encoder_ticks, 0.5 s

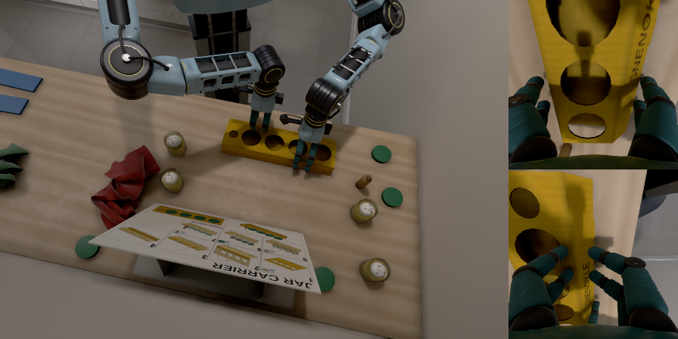R joints 74 11 -103 105 -110 79 125, 326 36 911, 0 0 -100, -88 47 0, 25, tips 19 -40 131, 19 1 127, -19 1 127, -19 -37 130. L joints 43 37 -63 103 51 -88 28, 450 135 893, 9 -4 -100, -88 47 -10, 112, tips 19 69 130, 19 -70 128, -19 -70 128, -19 68 131. Torso joints 791. Base. Camera 780 -145 1648, -36 14 -92, 27 96 4
2891,2178,880,3240,798,2948,3471,25,19,-40,131,19,1,127,-19,1,127,-19,-37,130,2532,2471,1336,3218,2628,1049,2362,112,19,69,130,19,-70,128,-19,-70,128,-19,68,131,791,0,0,2048

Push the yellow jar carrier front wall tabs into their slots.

2890,2177,881,3237,801,2948,3470,25,19,-40,131,19,1,127,-19,1,126,-19,-37,131,2531,2473,1336,3219,2628,1051,2362,103,19,59,131,19,-59,132,-19,-58,132,-19,66,131,791,0,0,2048
